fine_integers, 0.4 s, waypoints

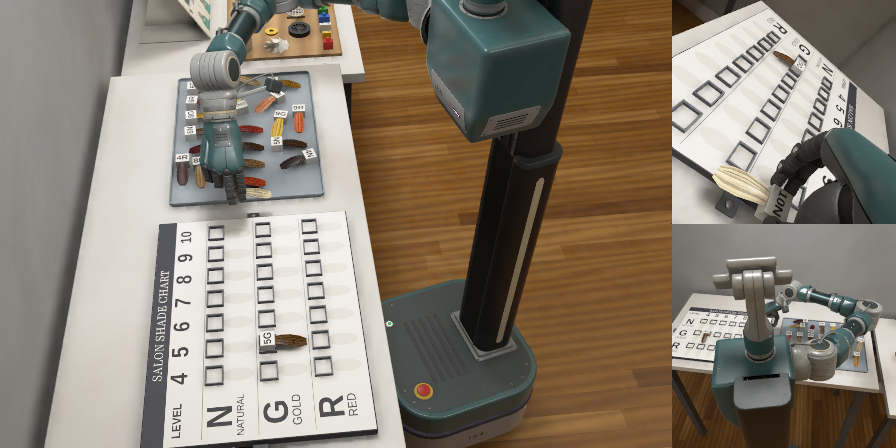R 499 -48 80, -1 -1 -100, 24 97 -1, 23, tips 15 28 124, 24 67 125, 6 67 125, -10 41 57, -22 41 52. Base. Camera 670 978 1070, -23 -65 -73, -94 34 0
49909,-4823,8038,-3713,-31140,105,2328,1489,2848,12410,2369,6681,12523,644,6671,12527,-988,4131,5702,-2166,4114,5220,0,0,0

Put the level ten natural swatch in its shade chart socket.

55271,-1009,6226,-3858,-31171,112,839,1597,4196,12029,2265,5910,12329,600,6010,12326,-995,4141,5661,-2163,4190,5043,-22,-10,-1
